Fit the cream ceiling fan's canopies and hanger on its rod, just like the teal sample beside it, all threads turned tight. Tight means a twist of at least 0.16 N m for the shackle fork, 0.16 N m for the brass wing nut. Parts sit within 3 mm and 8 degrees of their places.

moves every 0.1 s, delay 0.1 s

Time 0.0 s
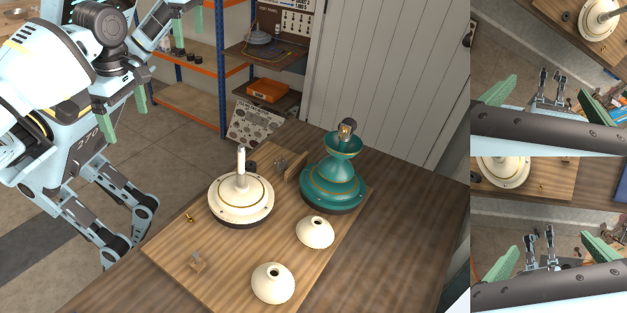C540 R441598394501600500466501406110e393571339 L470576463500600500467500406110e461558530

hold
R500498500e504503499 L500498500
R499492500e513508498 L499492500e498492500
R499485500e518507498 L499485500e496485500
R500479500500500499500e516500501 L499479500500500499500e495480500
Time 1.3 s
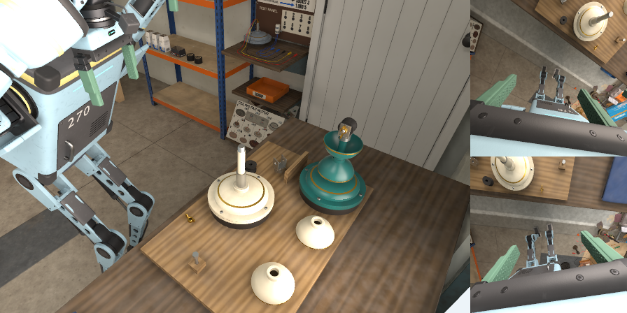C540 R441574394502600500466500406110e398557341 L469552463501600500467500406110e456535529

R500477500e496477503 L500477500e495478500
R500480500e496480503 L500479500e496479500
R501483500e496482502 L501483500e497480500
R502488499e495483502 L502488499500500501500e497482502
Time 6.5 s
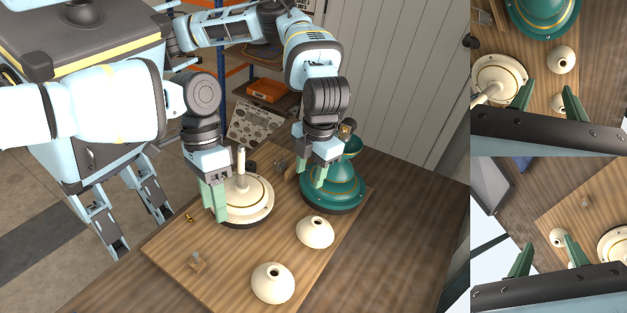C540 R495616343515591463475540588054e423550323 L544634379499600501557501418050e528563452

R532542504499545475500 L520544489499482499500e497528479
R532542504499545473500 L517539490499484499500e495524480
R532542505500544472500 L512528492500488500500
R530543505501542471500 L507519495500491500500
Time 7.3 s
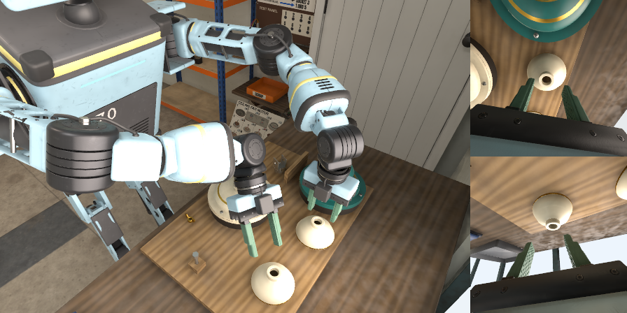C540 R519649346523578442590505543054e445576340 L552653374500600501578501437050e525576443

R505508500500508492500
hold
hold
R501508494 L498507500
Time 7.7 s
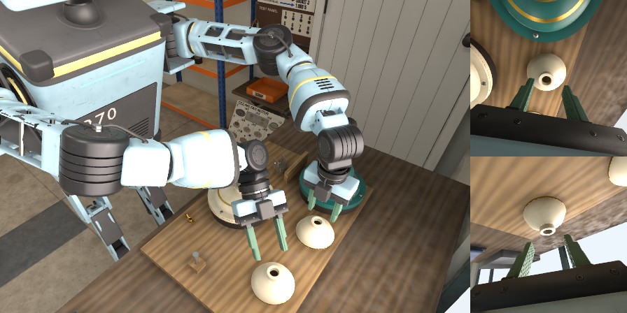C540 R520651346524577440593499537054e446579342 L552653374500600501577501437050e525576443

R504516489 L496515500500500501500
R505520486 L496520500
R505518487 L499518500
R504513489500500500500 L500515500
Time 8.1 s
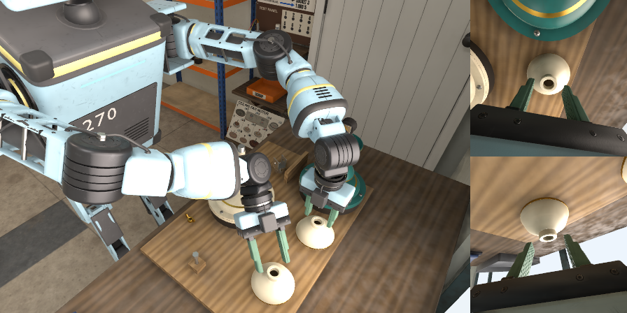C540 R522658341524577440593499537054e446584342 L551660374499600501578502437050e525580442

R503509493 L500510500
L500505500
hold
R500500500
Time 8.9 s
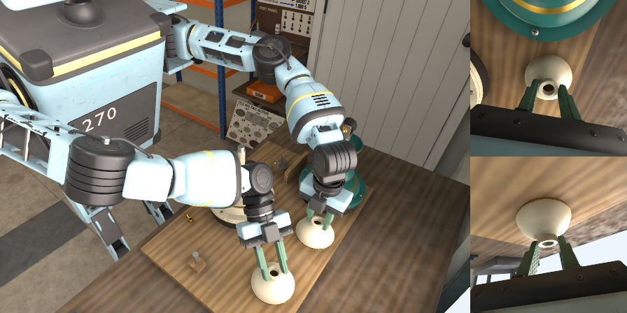C540 R523660339524577440593499537032e446585343 L551663374499600501578501437032e525582442

hold
hold
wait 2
R500492500 L500490500499501500500
R499482500501497501500 L501477499497504501500
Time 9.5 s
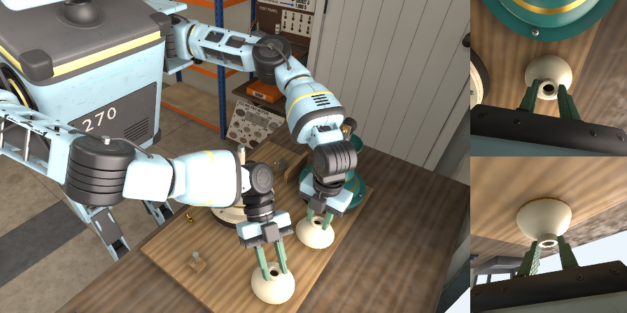C540 R523660339524577440593499537032e446585342 L551662374499600500577501436032e525581442

R493472501505485507500 L504463495490515505500e508483516
R486469505509470513500 L506455492483526508500
R482462511511460514500 L508449492479531508500
R480458519511455513500 L508447494476533506500
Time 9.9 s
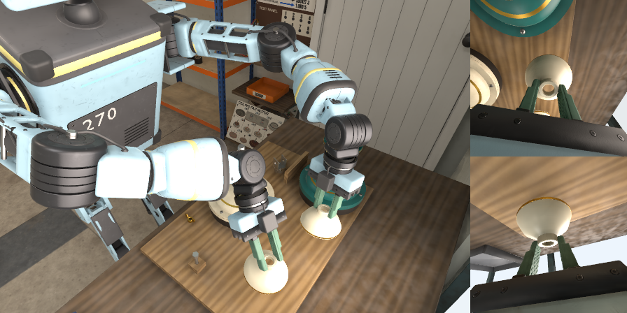C540 R518646341532586460572506569032e436572329 L553643371486597480553490416032e529575451

R482458526510452509500e464472469 L507448497474532503500
R483459530509452506500 L506448501474530501500
R485458534508452502500 L504447505472529499500e507497526
R486459536508452498500 L502447509470528497500
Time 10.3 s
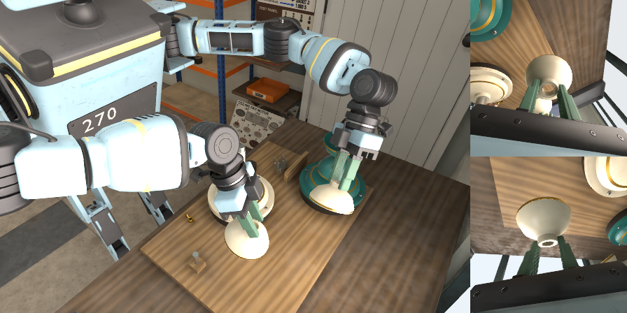C540 R511627353539592496509500600032e422563318 L556620371469583454512455411032e533574463

R488459540508451493500 L498446514468526494500
R489458544508450489500 L493448520466525492500
R490460547507453485500 L489452528464523491500
R492463548507458483500 L484458534462521489500e500518552
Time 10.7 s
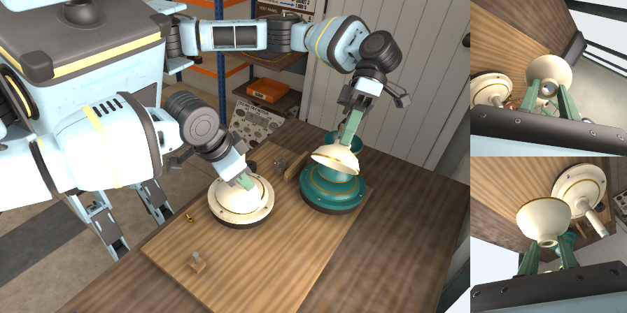C540 R505609371542584535441496580032e416566313 L554597380455557431477418447032e535578480

R495467550505471487500 L479465538461518487500e495521557
R498473552503487494500 L474472542460515486500e490526558
R501486550 L470481545460511486500e484529559
R504499545 L469487545460508485500e479526557
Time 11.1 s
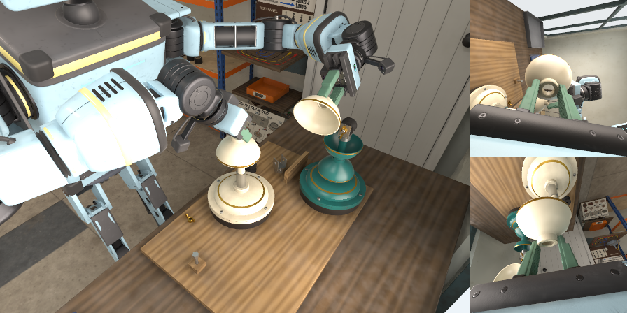C540 R504598393540577549421501562032e422565317 L543583398447522418453412507032e531588506

R504507532 L473494537466505486500
R503508514 L480500525476502491500e483519530
R502506503 L484502517482500494500e485524519
R501506501 L485503515484500494500e485529513
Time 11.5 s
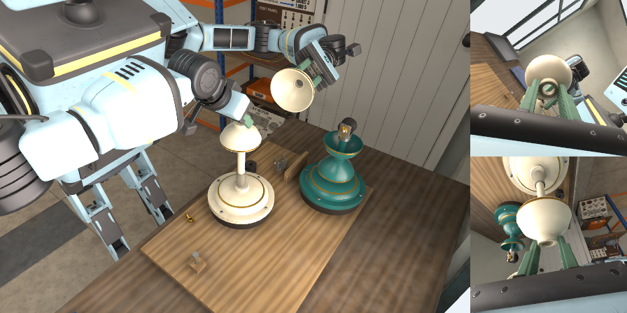C540 R506601402540577550422501562032e427565321 L533582411446496416441431542032e523597521

R501506502 L486502516485500494500e485531510
R501505502 L486502517484499494500e483532509
L485504518482497493500e479535509
L484504519481497493500e475536509
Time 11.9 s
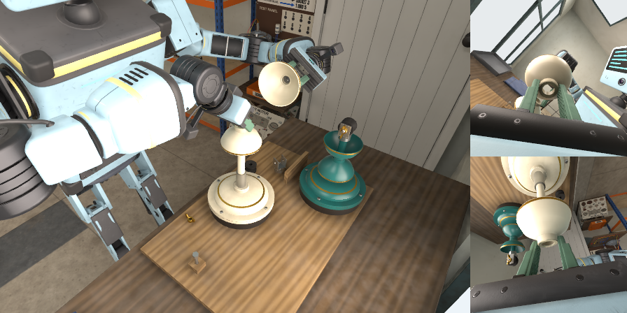C540 R506603402540577550422501562032e428565322 L527583418446481418433450555032e515611526

L483505519481497493500e473538505
L481506520479495492500e467547499
L476510524474492491500e454558495
L474513526472490490500e446558490
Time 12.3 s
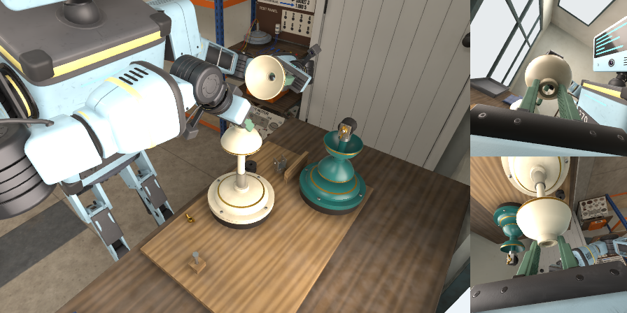C540 R506603402540577550422501562032e428566321 L519586428450461423424478561032e500631526

L479510520477491492500e452547483
L486507510485494495500e466533480
R500501500 L493504503e484517487
L498501500498500499500e496505496
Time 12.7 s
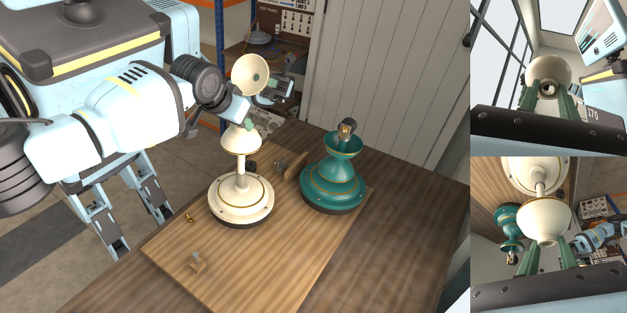C540 R506603402540577550422501562032e428565322 L512589434454447429417499555032e484646520

Le501500499
hold
R500504500
R500513500500500499500
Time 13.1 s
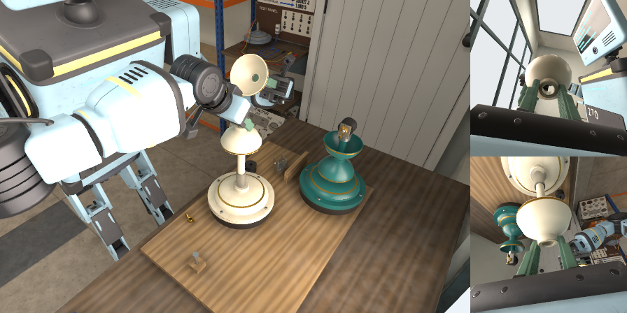C540 R506604402540577550422501562032e428566322 L512589434453447429417499555032e485646520

R500522500501500499500 L500500500
R500528500
R500532500e502515499
R500534500e501514499
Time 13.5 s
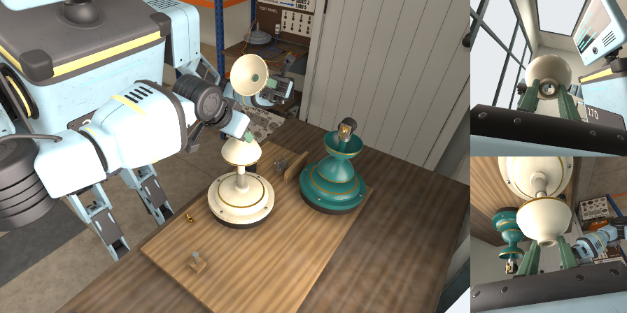C540 R506615403541576550422501562032e428572321 L512589434453447429417499555032e485646520

R500534500e502515500
R500533500
R500533500
R500529500
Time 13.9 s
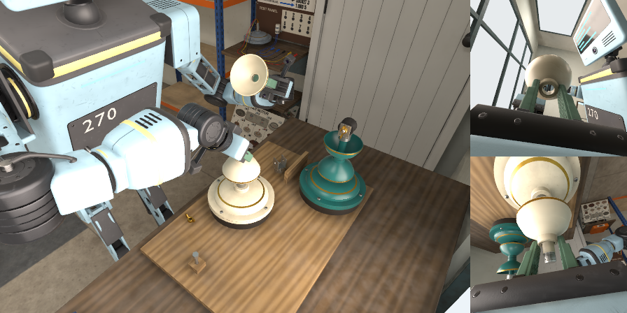C540 R506630403541576550422501562032e429579321 L512589434453447429417499555032e485646520

R500524500
R500516500
R500509500
R500504500
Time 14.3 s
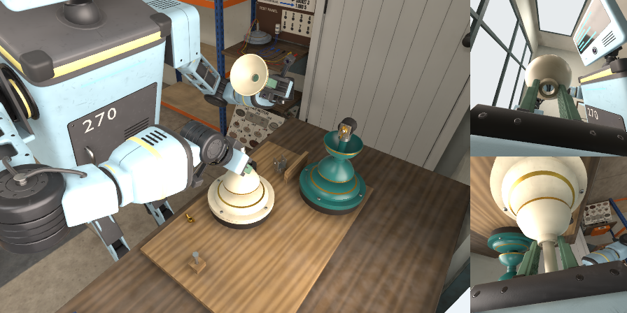C540 R506637403541576550422501562032e429583321 L512589434453447429417499555032e485646520

hold
hold
R500501500500500500522
hold
hold
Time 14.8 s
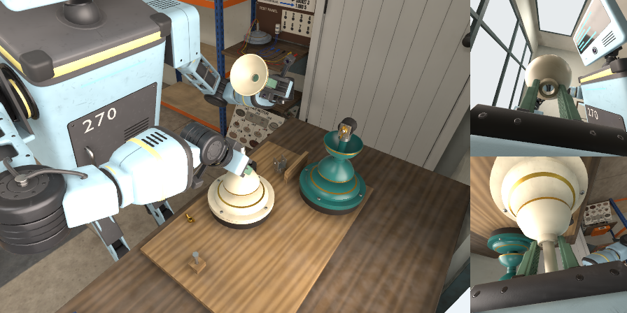C540 R506638403541576550422501562048e429584321 L512589434453447429417499555032e485646520

hold
R499497498 L499502499
R496492495 L496508494e492509490
R493485491500498499540 L492514489e486516481
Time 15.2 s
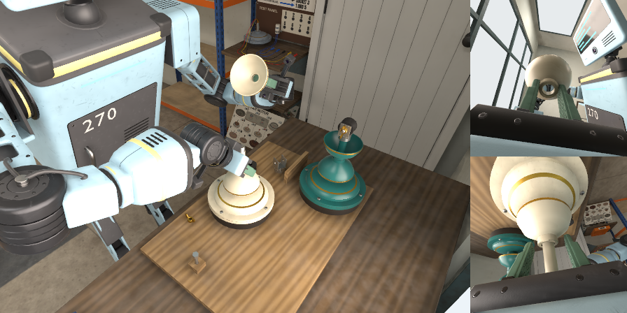C540 R506637402541576550422501562054e428583320 L512590433453447429417499555032e483648518

R491479489499495496540 L488519484e482520474
R489472491499492493540 L488521483500501500500e483517478
R488462495499487488538 L490516486e490509487
R489453500498483484500 L493509491500501500500
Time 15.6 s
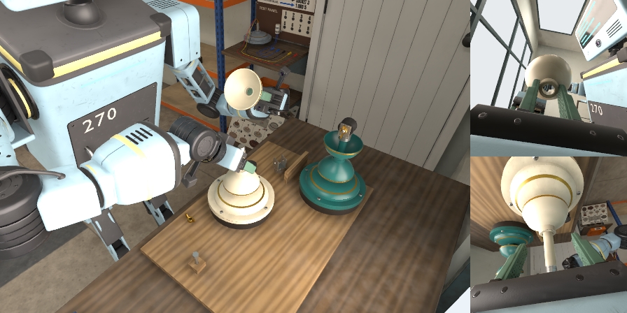C540 R501627398542573553417508555094e421578315 L507598427453446430417499556032e477654510

R490450505498482483500 L497504496
R492450509498482482500e491489495
R495450514498483481500
R498453518498484481500
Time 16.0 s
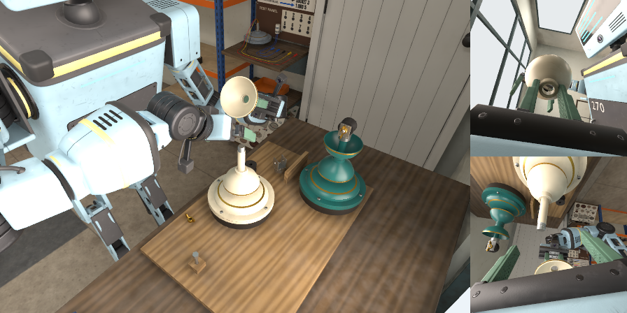C540 R497605400546564562411534531110e417574312 L506599425453447430417499556032e476655509

R501461522497485482500 L500500500
R504471523498488484500
R506485520499491488500
R506496514499494492500
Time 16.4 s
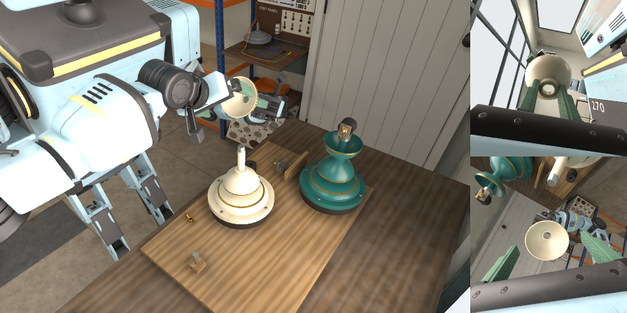C540 R498589410547554569418557511110e421573315 L506599425453447430417499556032e476655509

R503499507
hold
hold
hold
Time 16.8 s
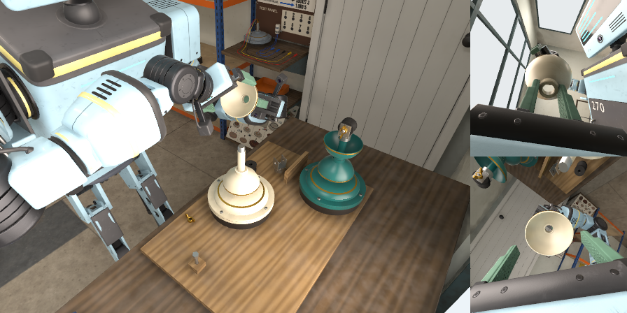C540 R499589412547552571421561508110e423573316 L506599425453447430417499556032e476655509

R504505506501500499500
R507510512
R509512515
R509511514e511499509
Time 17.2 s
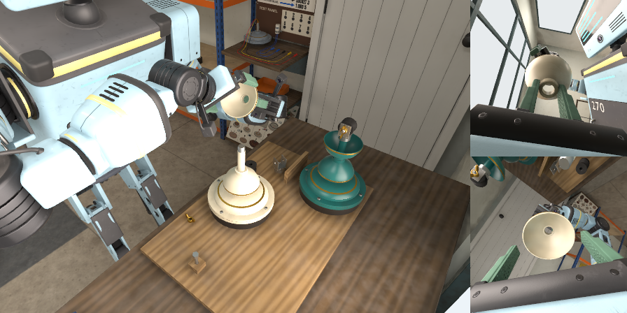C540 R502592416548551571421561508110e426575319 L506599425453447430417499556032e476655509

R508509511
R505505508
R503503504
hold
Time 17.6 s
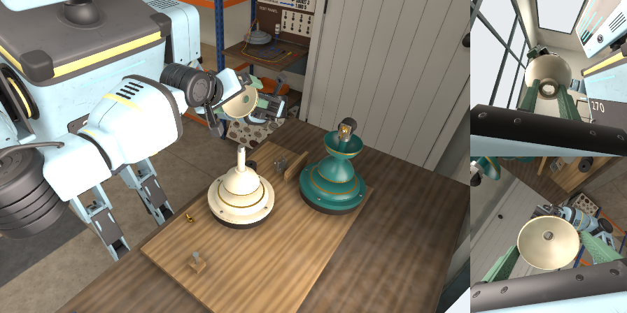C540 R504595420548551571421561508110e429575321 L506599425453447430417499556032e476655509

hold
R499500500500501500460
R499500500500501500460
R500500500500500500460
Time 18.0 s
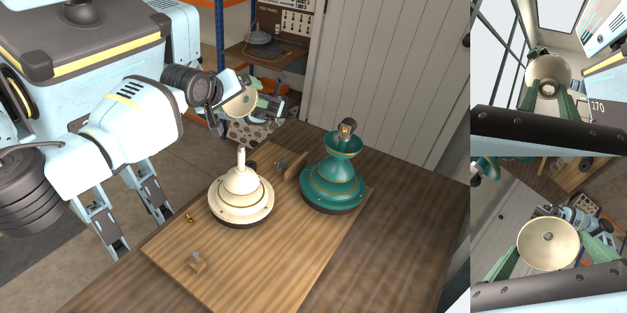C540 R504595420548551571422561509099e429574321 L506599425453447430417499556032e476655509

R500500500500500500490
R500500500500500500490
R500500500500500500490
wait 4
L500500500500500500518
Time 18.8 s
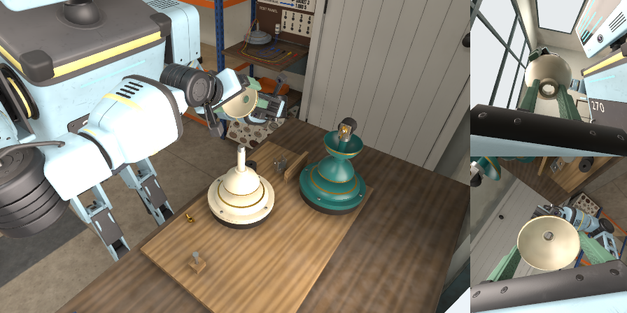C540 R504595420548551571422561509098e429574321 L506599425453447430417499556032e476655509

hold
hold
hold
R498499497498499499500 L503503504
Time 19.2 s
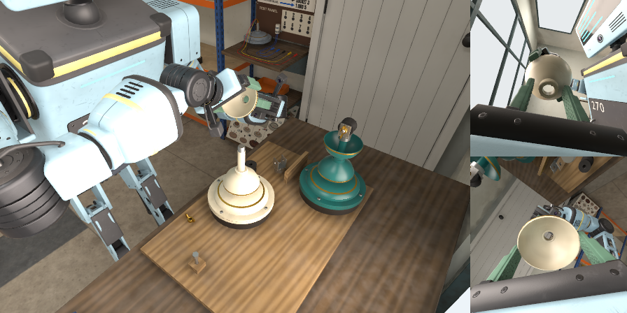C540 R504595420548551571421561509098e429574321 L506599425453447430417499556050e477655509

R495497492494497499500 L507507510
R493499486484491497500 L509512512505501499500
R491504479471484495500 L510516511515503497500
R492509475464477496500 L511520508525505496500
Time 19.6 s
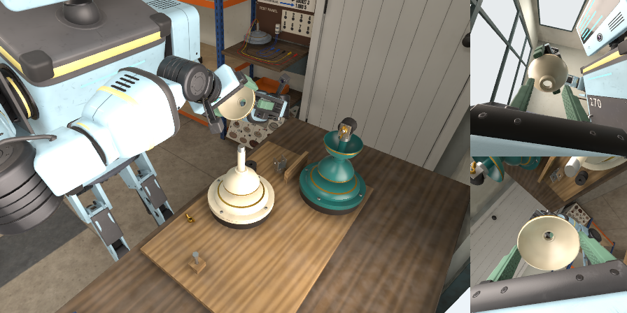C540 R501596414542565563425564484098e428569321 L510604429450455426418495558050e479652515

R495512473462472498500 L512522504531505496500e533463537
R499514474463469500500 L513524501533503496500e535457535
R504515476464467503500 L514525501534502496500
R508515482467467506500 L514526501534500496500
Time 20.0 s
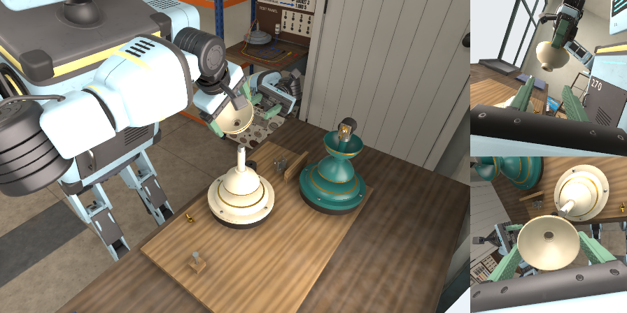C540 R501601403521592533448539424098e435559331 L515614430444497417421472554050e493634529

R511512490471468508500 L515526501534498495500
R510509497478473508500 L515526502534497495500
R506506500485481507500 L515526502534495495500
R503504500491489504500 L515526502533493494500
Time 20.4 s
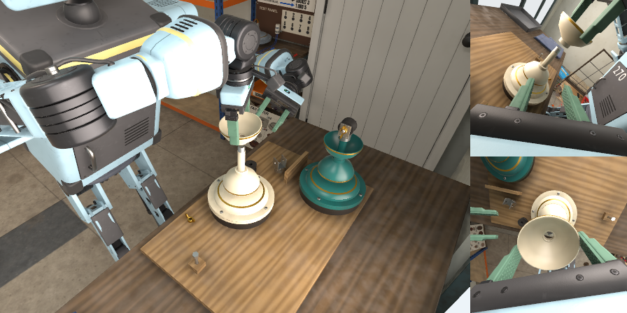C540 R504606401502600504481505402098e445556347 L522626431449542425416455532050e506615534

R501501500 L514526503533492494500
R500500500499499500500 L514526504532490493500
L514526504531489492500
L514526505531488491500
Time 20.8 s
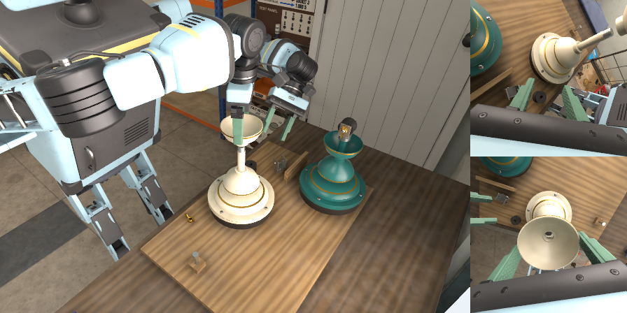C540 R504606401501600501485501401098e446556350 L528638432465578448410458497050e514607529

L513526505530487489500
L512525505529486488500
L510524505528485487500
L507520504524487487500
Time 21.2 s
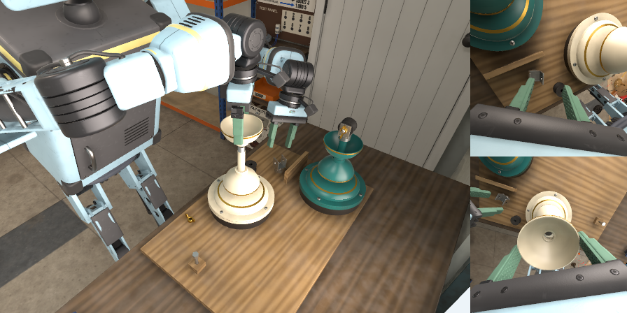C540 R505606401501600501485501401098e446556350 L533649435488598482408482464050e520611517

L505515503518490489500
L502509503511494493500
hold
hold
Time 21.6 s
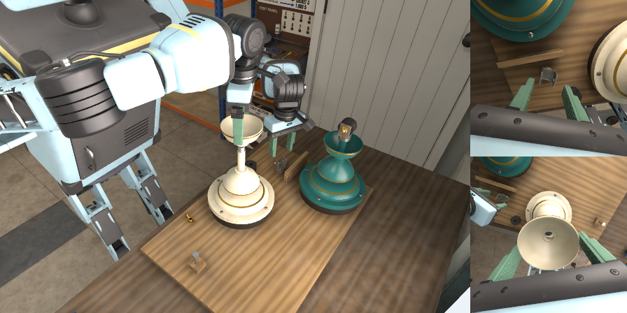C540 R505606401501600501485501401098e446556350 L535653436500600499411500454050e522614510

L500500500
hold
R500504500 L501506500
R500512500501500501500 L501515500
R500520500 L500522500500501500500
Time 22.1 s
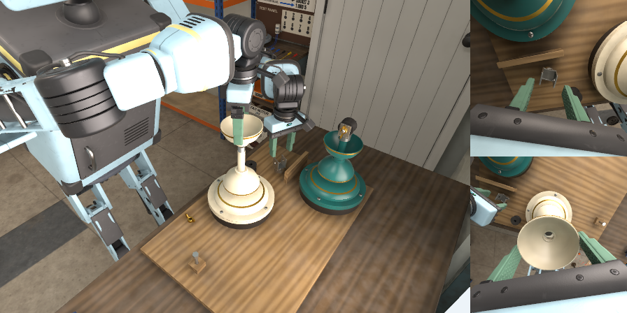C540 R504607401501600501485501401098e446557349 L535655436500600499411500454050e522615511

R501525500 L500525499
R500527500 L500522500
R500528500e502511498 L500516500
R500525500e502509499 L500509500
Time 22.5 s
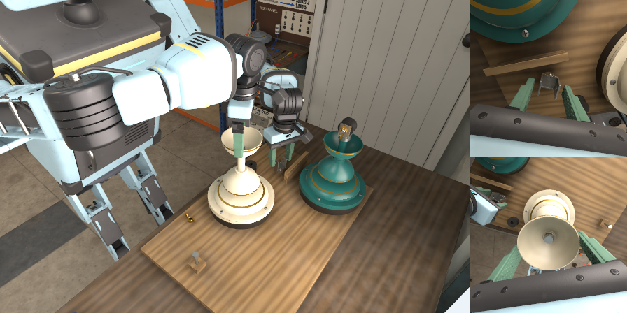C540 R505618401500600502485502401098e447563348 L535664436500600499411500454050e520618511

R500521500
R500515500
R500510500 L500500500
R500505500
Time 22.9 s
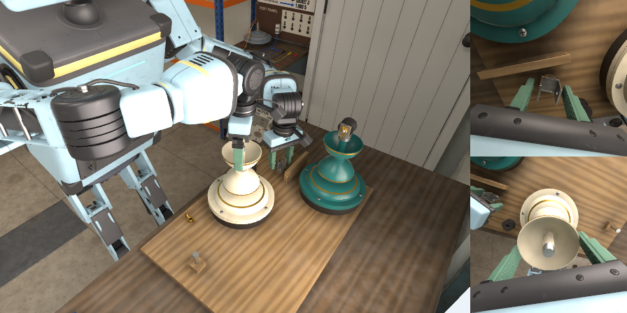C540 R505627401500600502485502401098e448566348 L535666436500600499411500454050e520618511

hold
hold
R500500500 L500500500500500500460
L500500500500500500460
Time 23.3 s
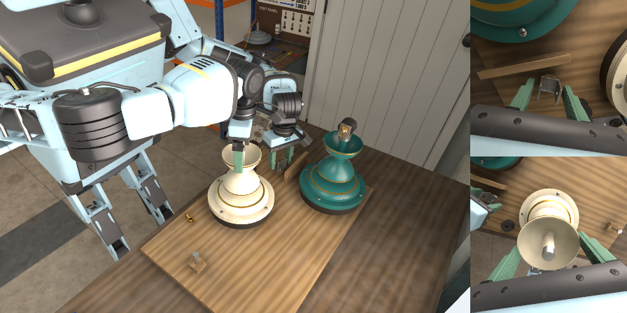C540 R505627401500600502485502401098e448566348 L535666436500600499411500454046e520618511

L500500500500500500460
L500500500500500500467
hold
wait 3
R500500500500500500512
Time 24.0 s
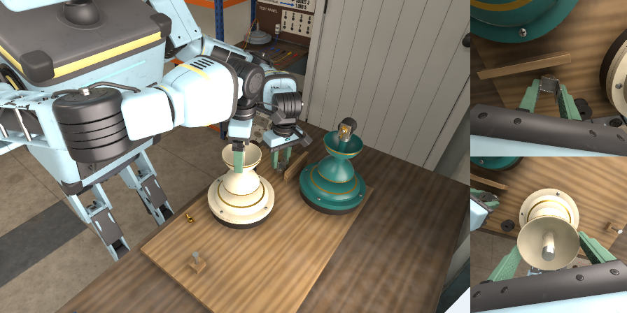C540 R505627401500600502485502401098e448566348 L535666436500600499411500454033e520618511

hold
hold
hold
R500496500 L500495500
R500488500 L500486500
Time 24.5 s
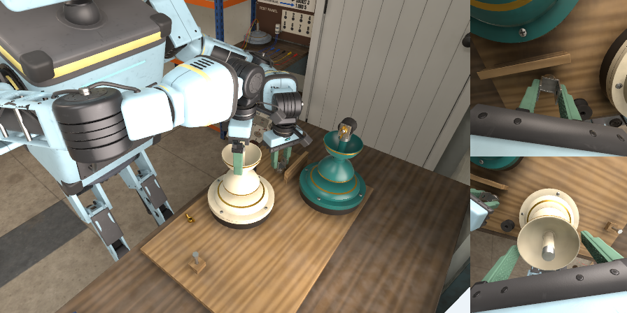C540 R505627401500600502485502401110e448566348 L535666436500600499411500454033e520618511

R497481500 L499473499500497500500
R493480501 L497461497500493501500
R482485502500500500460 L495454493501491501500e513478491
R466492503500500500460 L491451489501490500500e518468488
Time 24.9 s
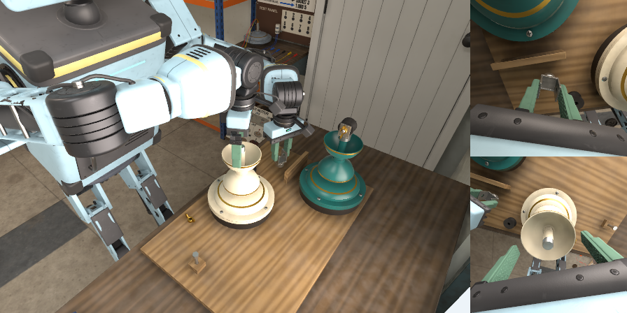C540 R503620402500600502485502401110e446561346 L534653435500600499414499449034e524612509

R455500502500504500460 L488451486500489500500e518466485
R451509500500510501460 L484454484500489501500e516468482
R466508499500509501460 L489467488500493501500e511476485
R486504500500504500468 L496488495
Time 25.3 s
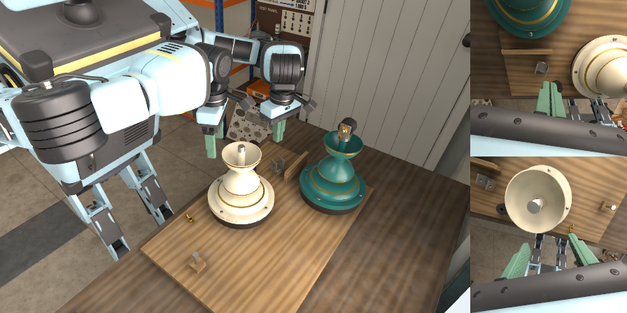C540 R484621402501600502477502403054e439559337 L529632429500600499423500436000e530599502

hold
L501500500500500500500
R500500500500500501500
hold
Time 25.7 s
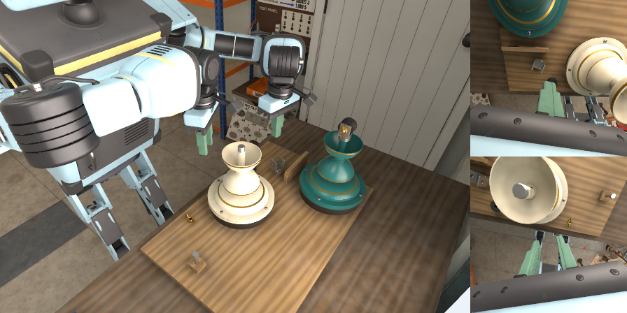C540 R483621402501600502475502403029e439559337 L528631428500600500424500435000e530599502

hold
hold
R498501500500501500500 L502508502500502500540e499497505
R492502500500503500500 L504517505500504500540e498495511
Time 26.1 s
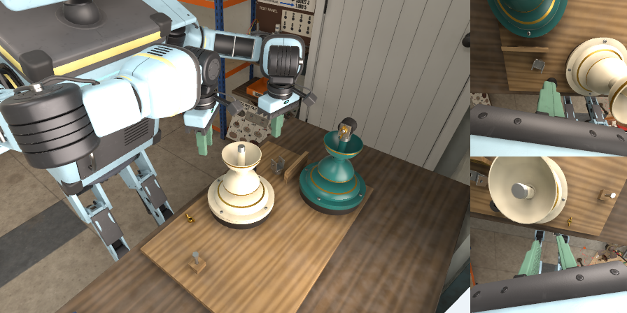C540 R482621402500600502475502403029e439559337 L528632428500600500423500436000e530598502

R477510499500508500500 L506527509500507500540e496500515
R462519497500513500500 L508535511500509500530e494506517
R457525494500516500500 L508535510499508499500
R459528493499516500500 L507530509499505499500
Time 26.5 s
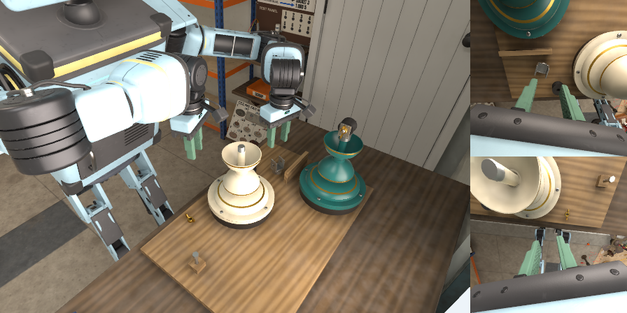C540 R471627401501600502461502408029e435560331 L531644432499600500417500444049e528600509

R466530493500515500500 L504523506500503500500
R474528493500513500500 L503515504
R484523493500510500500 L501507501
R492516495500507500500
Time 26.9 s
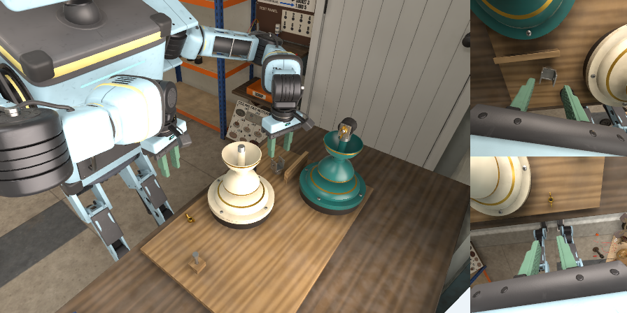C540 R457639398501600501443502418029e433564326 L533653434500600500415499448049e527602511

R497508498
L500500500
R501500500
hold
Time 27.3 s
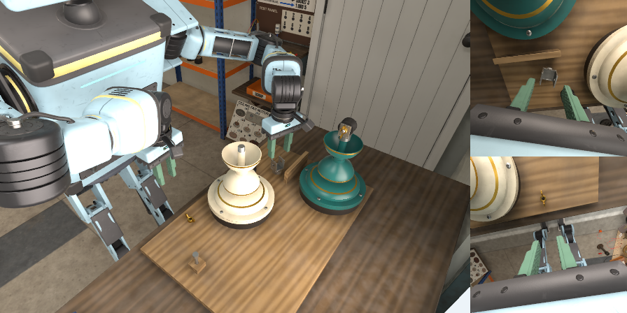C540 R456642397501600501439502421029e432566326 L533653434500600500415500448049e527602511

L500502500
L500510500500499500500
R500500500500501500500 L501519500
L501524500
